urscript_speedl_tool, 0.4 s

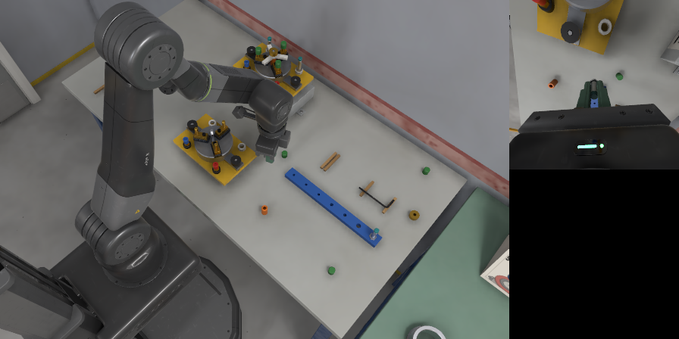R 29 968 591, 1 100 -1, 34 0 94, 11. Base. Camera 1068, -1 87 49, 100 1 0

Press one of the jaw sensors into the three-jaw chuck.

speedl(in_tool([0.195, 0.062, -0.010, -0.01, 0.01, -0.57]), a=5)
rq_move(254)
set_base([0.000, 0.000, 0.000])
